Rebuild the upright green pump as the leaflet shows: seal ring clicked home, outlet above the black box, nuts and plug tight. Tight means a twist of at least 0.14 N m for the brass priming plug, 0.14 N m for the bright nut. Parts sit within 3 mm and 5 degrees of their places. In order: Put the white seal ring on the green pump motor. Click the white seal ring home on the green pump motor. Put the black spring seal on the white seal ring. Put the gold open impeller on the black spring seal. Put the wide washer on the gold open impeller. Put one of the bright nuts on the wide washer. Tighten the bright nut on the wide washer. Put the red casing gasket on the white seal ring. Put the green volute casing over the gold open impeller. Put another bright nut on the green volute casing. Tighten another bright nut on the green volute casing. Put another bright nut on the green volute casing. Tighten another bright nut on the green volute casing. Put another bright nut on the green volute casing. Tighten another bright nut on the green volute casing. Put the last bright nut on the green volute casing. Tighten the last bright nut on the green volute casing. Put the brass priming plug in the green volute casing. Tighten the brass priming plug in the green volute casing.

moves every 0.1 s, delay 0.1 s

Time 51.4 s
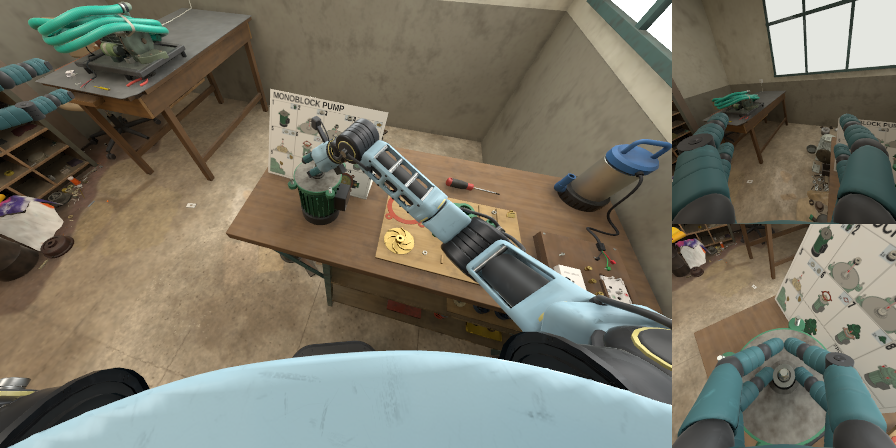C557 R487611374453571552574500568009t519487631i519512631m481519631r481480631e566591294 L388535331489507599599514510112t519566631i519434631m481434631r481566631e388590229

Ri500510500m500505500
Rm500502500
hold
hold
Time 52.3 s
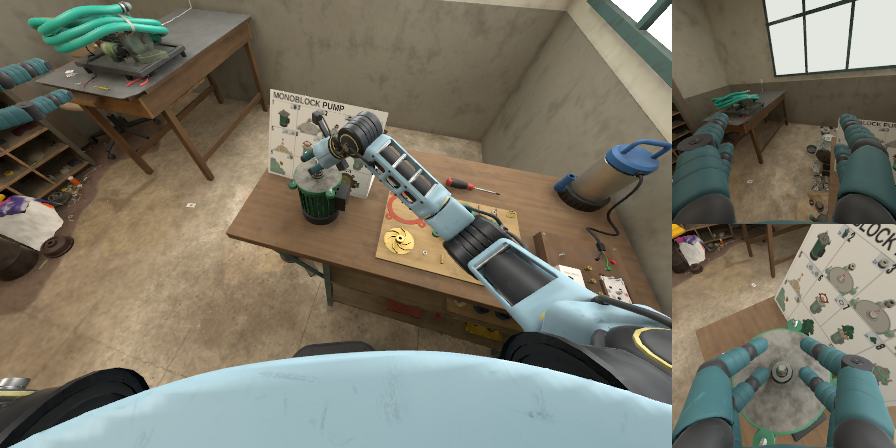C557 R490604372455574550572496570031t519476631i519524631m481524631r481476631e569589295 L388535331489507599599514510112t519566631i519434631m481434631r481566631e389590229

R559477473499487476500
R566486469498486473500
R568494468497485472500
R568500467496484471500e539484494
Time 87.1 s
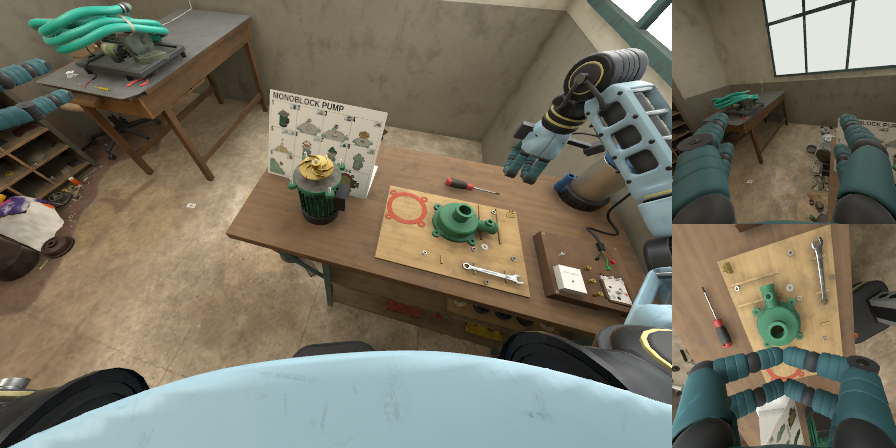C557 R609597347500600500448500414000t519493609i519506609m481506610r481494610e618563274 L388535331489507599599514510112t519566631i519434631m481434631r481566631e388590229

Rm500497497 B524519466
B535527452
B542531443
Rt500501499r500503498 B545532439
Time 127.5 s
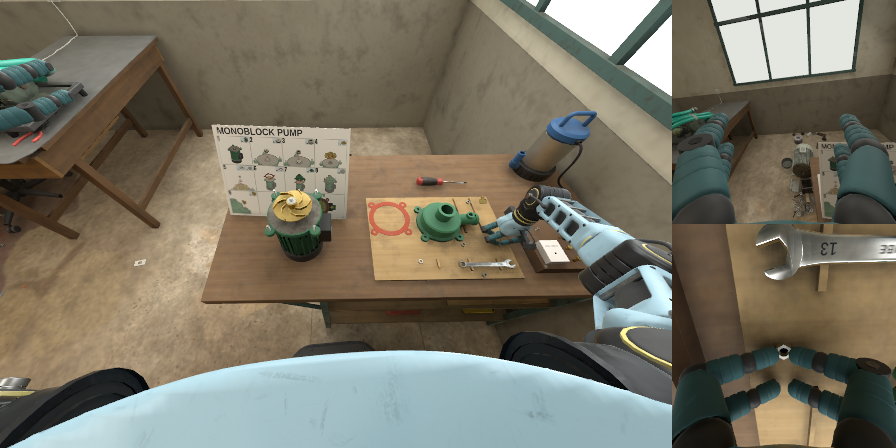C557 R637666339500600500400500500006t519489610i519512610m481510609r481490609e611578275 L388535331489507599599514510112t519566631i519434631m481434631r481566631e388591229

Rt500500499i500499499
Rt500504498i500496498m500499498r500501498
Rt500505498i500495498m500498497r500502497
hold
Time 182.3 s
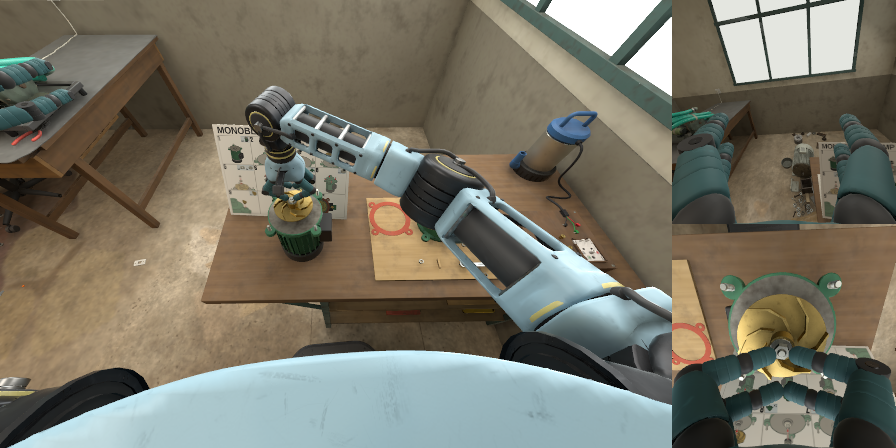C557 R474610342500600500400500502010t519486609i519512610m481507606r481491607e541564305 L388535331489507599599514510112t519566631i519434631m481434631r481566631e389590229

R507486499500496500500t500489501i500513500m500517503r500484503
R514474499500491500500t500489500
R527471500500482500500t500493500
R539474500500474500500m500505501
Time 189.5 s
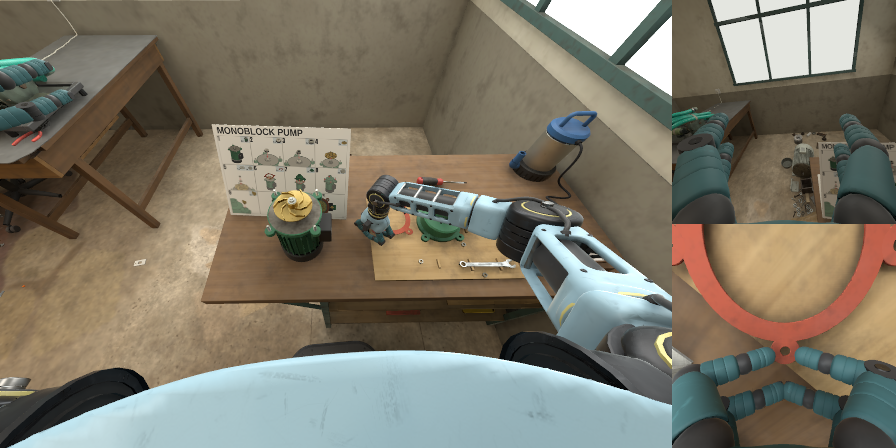C557 R532663344500600500571500429015t519485608i519517609m481505607r481495606e586580296 L388535331489507599599514510112t519566631i519434631m481434631r481566631e388590229

R501489499
R500492499
hold
hold
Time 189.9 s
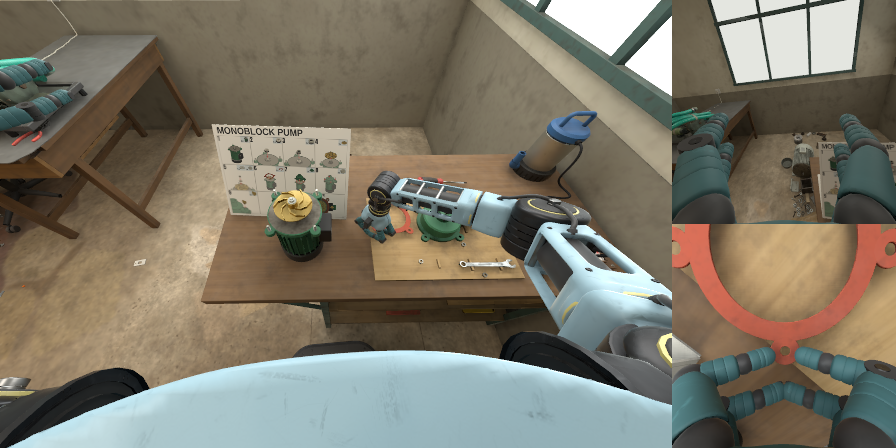C557 R532660344500600500571500429015t519485608i519517609m481505607r481495606e587578297 L388535331489507599599514510112t519566631i519434631m481434631r481566631e388590229

hold
R501499500
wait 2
R501499499
hold
R501495499
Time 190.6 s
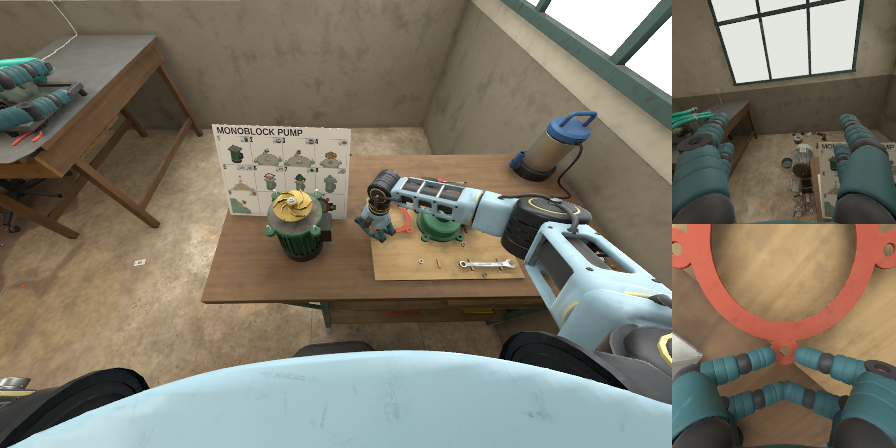C557 R532659344500600500571500429015t519485608i519517609m481505607r481495606e587578297 L388535331489507599599514510112t519566631i519434631m481434631r481566631e388590229

R501490499
R501486499
R501484499
R501483499500500499500
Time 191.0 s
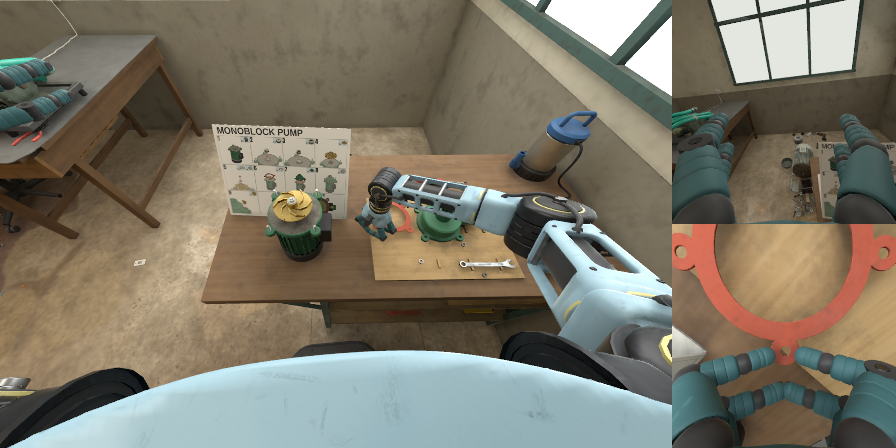C557 R532656344500600500571500429015t519485608i519517609m481505607r481495606e588577297 L388535331489507599599514510112t519566631i519434631m481434631r481566631e388590229

R501483499
R500484499
R500485499
R500489499
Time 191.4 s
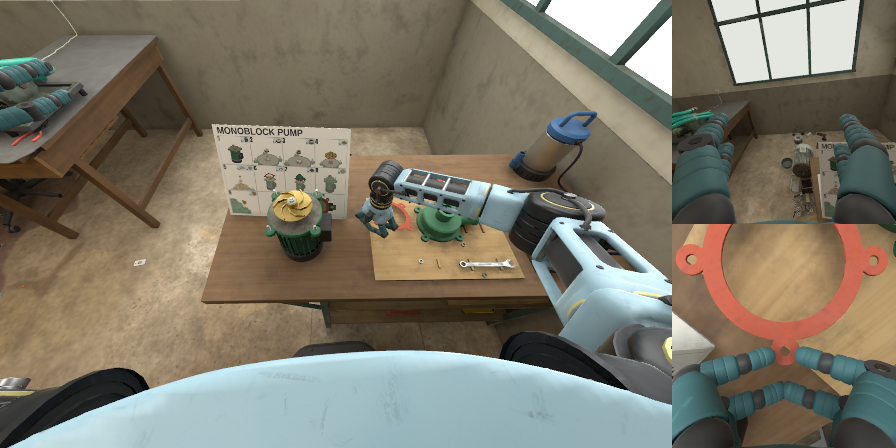C557 R532651344500600500571500429015t519485608i519517609m481505607r481495606e589575297 L388535331489507599599514510112t519566631i519434631m481434631r481566631e388590229

Rt500508495i500486489
hold
hold
hold
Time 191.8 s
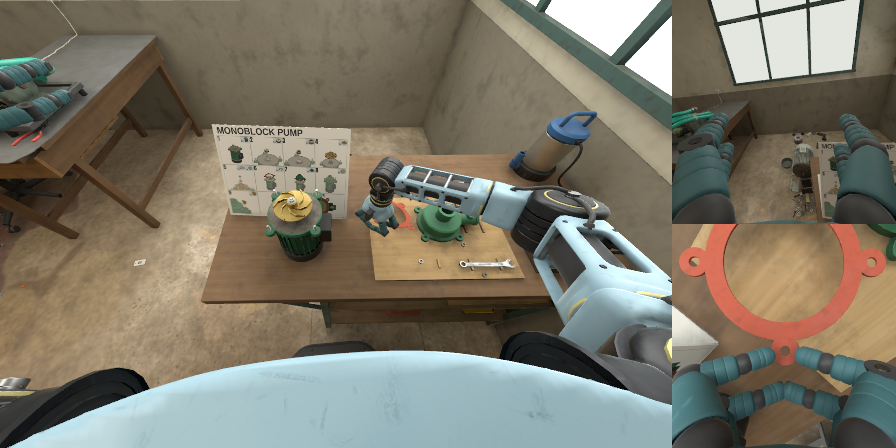C557 R532649344500600500571500429015t519485608i519517609m481505607r481495606e590574297 L388535331489507599599514510112t519566631i519434631m481434631r481566631e388590229

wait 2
R501494499
R501487499
R501476499
R501467499
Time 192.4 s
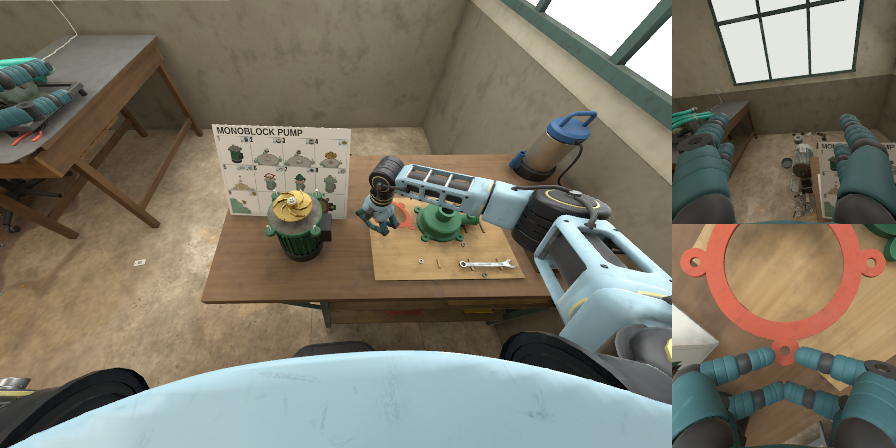C557 R532648344501600500571500429015t519485609i519517609m481505607r481495606e590574297 L388535331489507599599514510112t519566631i519434631m481434631r481566631e388590229

R500460499500499500500
R500456498500498501500
R499454498500496501500
R497453497501494501500
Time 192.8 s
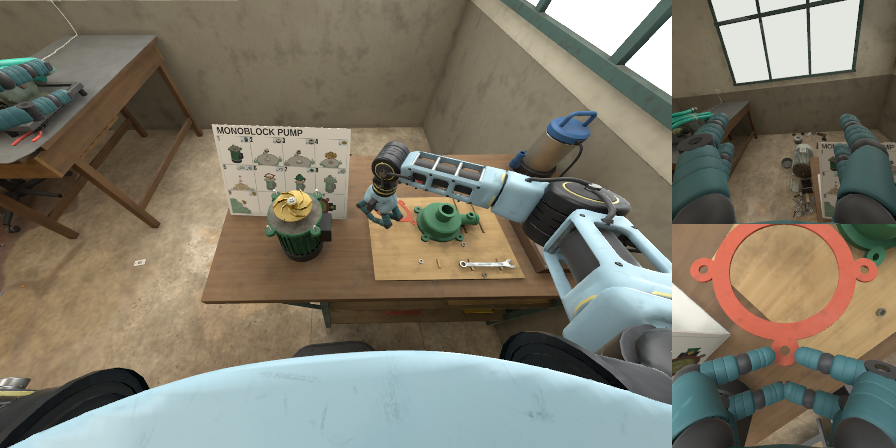C557 R532637344500600500571500430015t519485609i519517609m481505607r481495606e592569298 L388535331489507599599514510112t519566631i519434631m481434631r481566631e388591229

R495454496501490501500
R493455495502487502500
R490459493503482502500
R489463491504479502500
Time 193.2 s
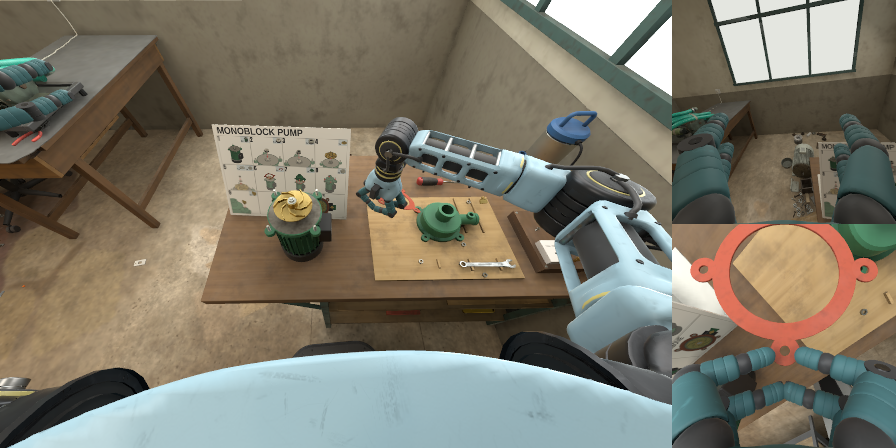C557 R530622343498600502577502437015t519485609i519517609m481505607r481495606e594564298 L388535331489507599599514510112t519566631i519434631m481434631r481566631e388591229

R487467491505477502500
R487471490505476502500
R485474490505476502500
R484476489505476502500
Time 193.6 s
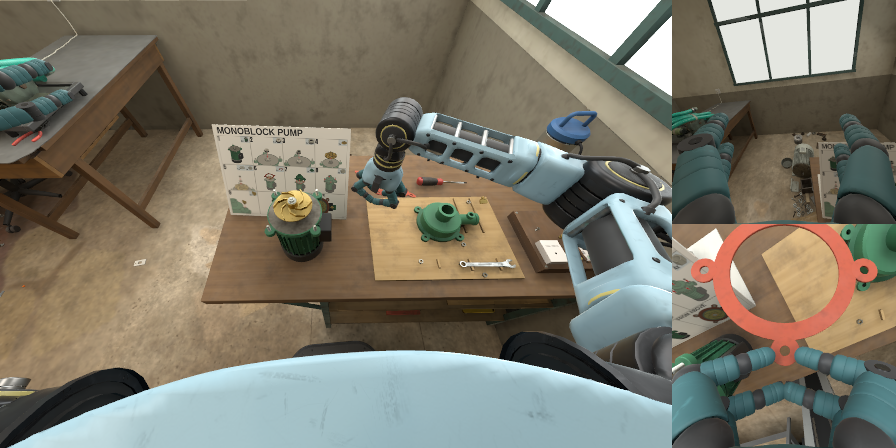C557 R526611341495600506590507457015t519485609i519517609m481505607r481495606e595560299 L388535331489507599599514510112t519566631i519434631m481434631r481566631e388590229

R482478488506476502500
R481481487506476502500
R479485486507476502500
R478489485507476501500
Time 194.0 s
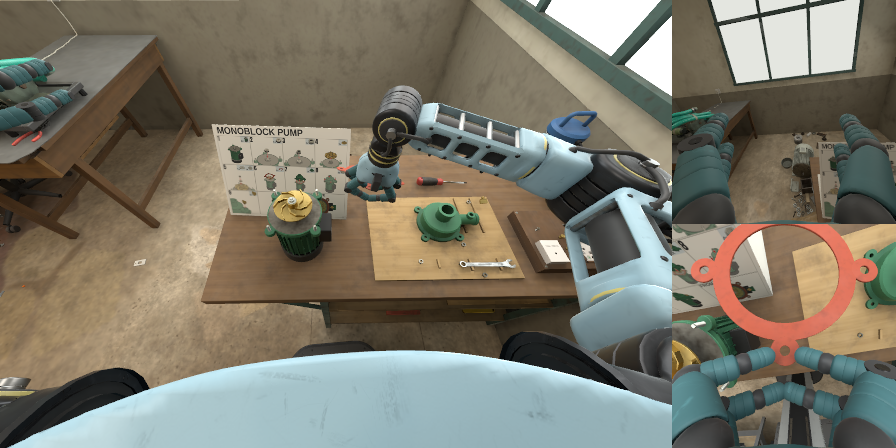C557 R521604337491599511598511482015t519485609i519517609m481505607r481495606e595558300 L388535331489507599599514510112t519566631i519434631m481434631r481566631e388590229

R477493485507476501500
R476496484507476500500
R475499484507476500500
R475500483508476500500
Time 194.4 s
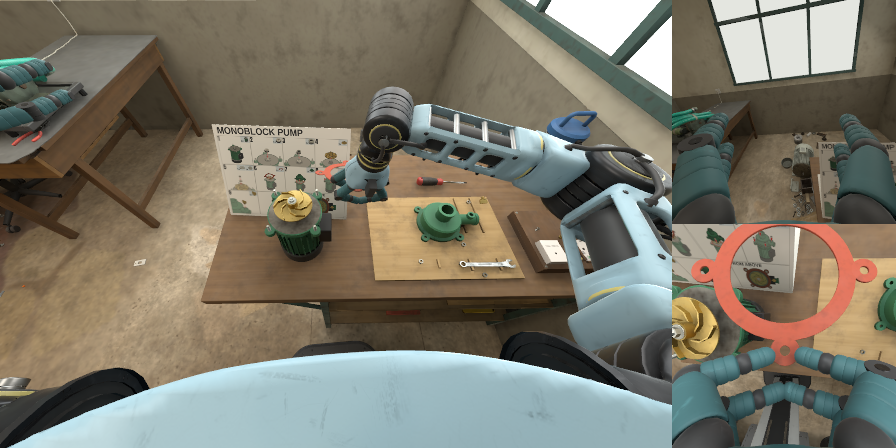C557 R513601333487598515599512510015t519485609i519517609m481505607r481495606e592557301 L388535331489507599599514510112t519566631i519434631m481434631r481566631e388590229

R475501483508476500500
R475501483508476500500
R475502483509477500500
R475503483509477499500
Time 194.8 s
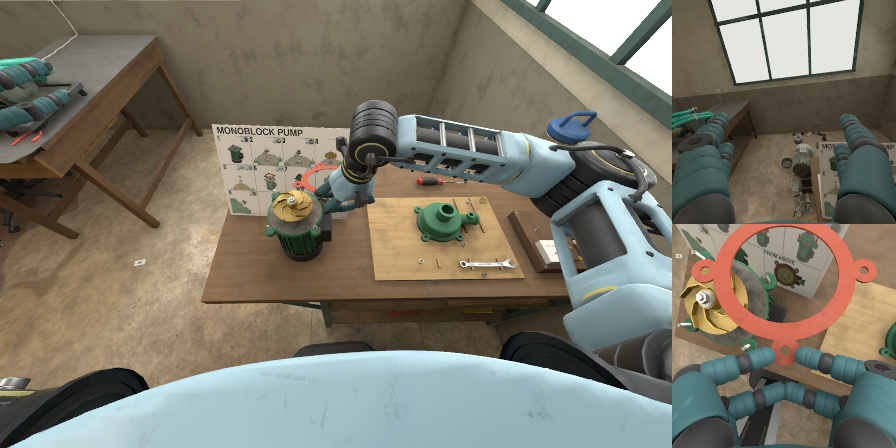C557 R505602329483597520593509536015t519485609i519517609m481505607r481495606e589558303 L388535331489507599599514510112t519566631i519434631m481434631r481566631e388590229

R475503483509477499500
R475503484509477499500
R478503486508480499500
R482502488507483499500
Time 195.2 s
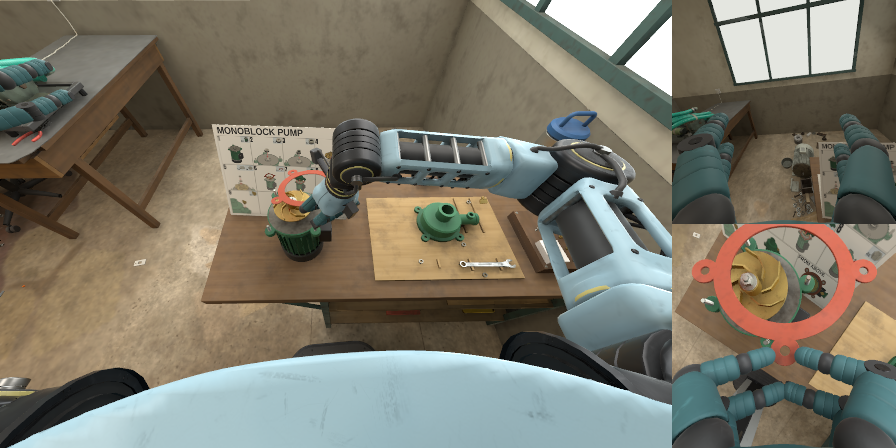C557 R495603323478594525579502561015t519485609i519517609m481505607r481495606e583558305 L388535331489507599599514510112t519566631i519434631m481434631r481566631e389590229

R489501491505489499500
hold
hold
R500499499
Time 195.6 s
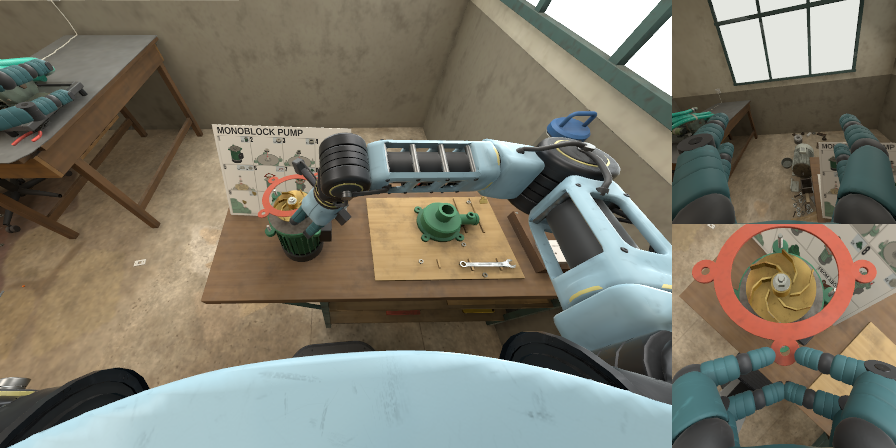C557 R491603321477593527571498570015t519485609i519517609m481505607r481495606e581558306 L388535331489507599599514510112t519566631i519434631m481434631r481566631e389590229

hold
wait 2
R501505499504500505500
R501512499507499509500
R501517498508499510500
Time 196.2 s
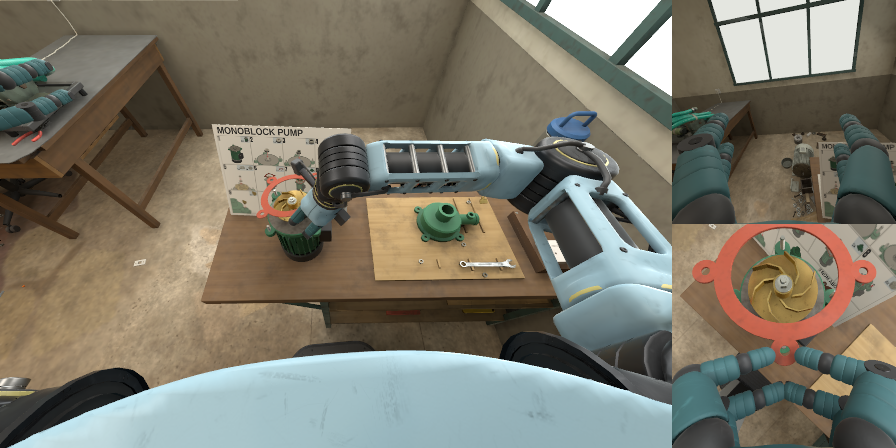C557 R491604321474592529571498570015t519485609i519517609m481505607r481495606e582559305 L388535331489507599599514510112t519566631i519434631m481434631r481566631e389590229

R501520498507499509500
R501520498e510511494
R501521498e506509496
R501521499e503508497
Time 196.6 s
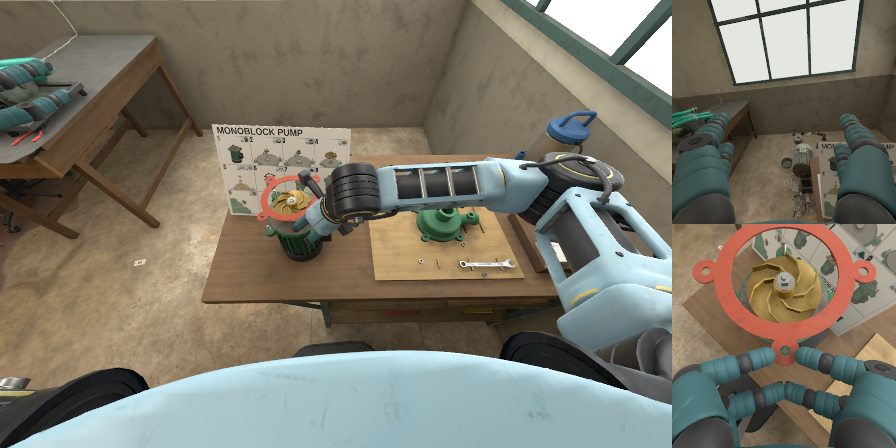C557 R490609321467588534571499571015t519485609i519517609m481505607r481495606e585562303 L388535331489507599599514510112t519566631i519434631m481434631r481566631e388590229

R501521499501500501500e502509497
R501518499
R502514498
R502509499
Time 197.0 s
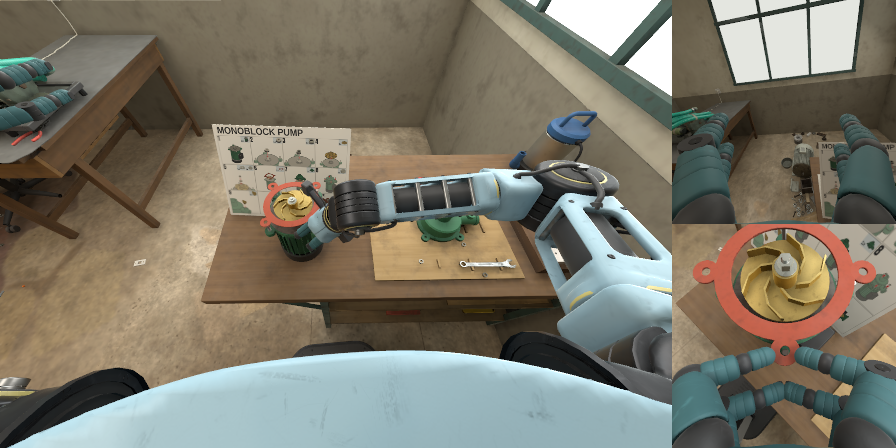C557 R491616321466587535571499571015t519485609i519517609m481505607r481495606e586565303 L388535331489507599599514510112t519566631i519434631m481434631r481566631e389590229

hold
hold
hold
hold
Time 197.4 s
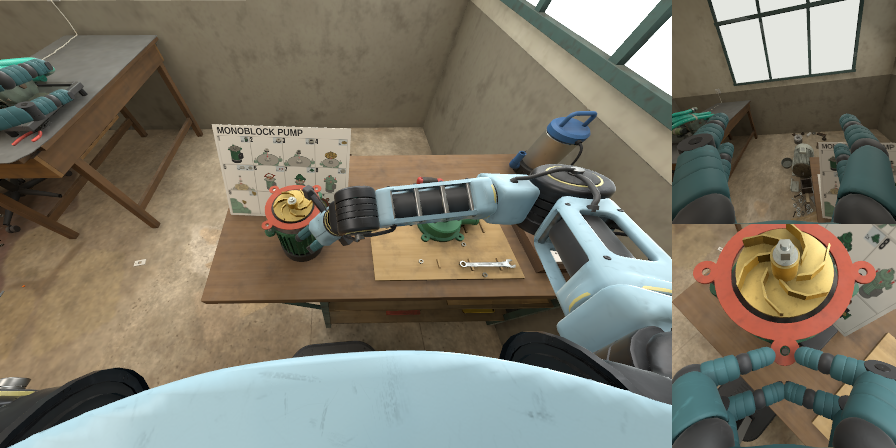C557 R491618321466587536571499571015t519485609i519517609m481505607r481495606e586566302 L388535331489507599599514510112t519566631i519434631m481434631r481566631e388590229

R501501499500500501500
R501503499501500502500
R501506499
R501507498
R501507499
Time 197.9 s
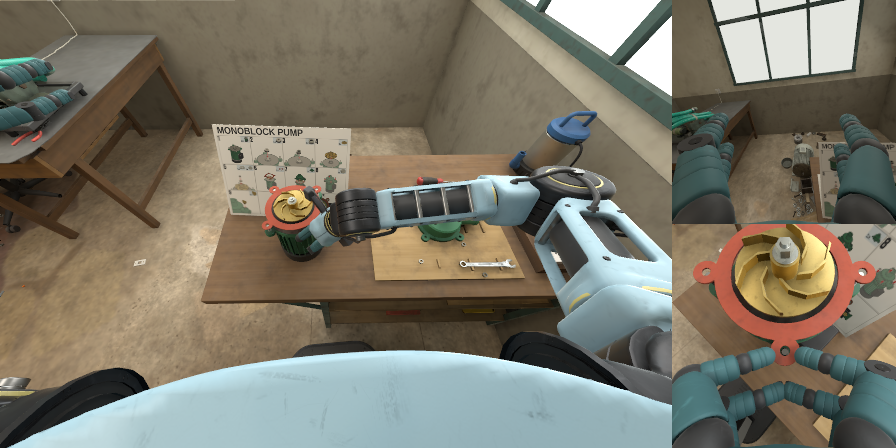C557 R491619321464586536571500571015t519485609i519517609m481505607r481495606e587567302 L388535331489507599599514510112t519566631i519434631m481434631r481566631e388590229

R501507499
R500508499
R501508499
R501508499
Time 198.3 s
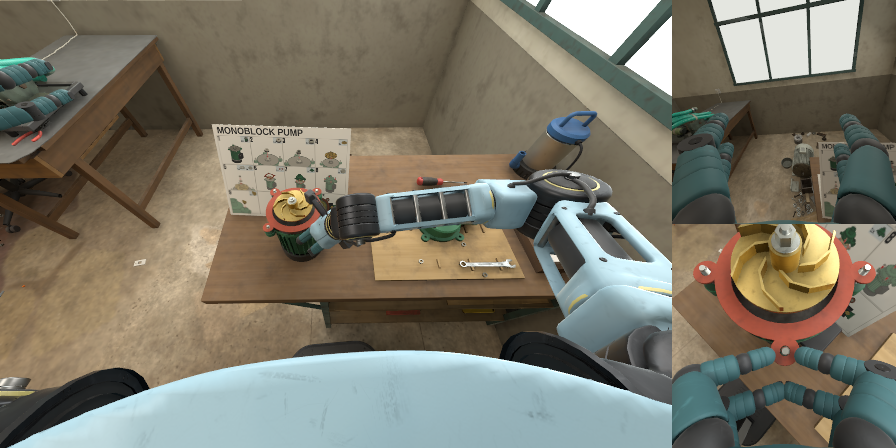C557 R491622321464586536571500571015t519485609i519517609m481505607r481495606e587568301 L388535331489507599599514510112t519566631i519434631m481434631r481566631e388590229

R501507499
hold
hold
hold
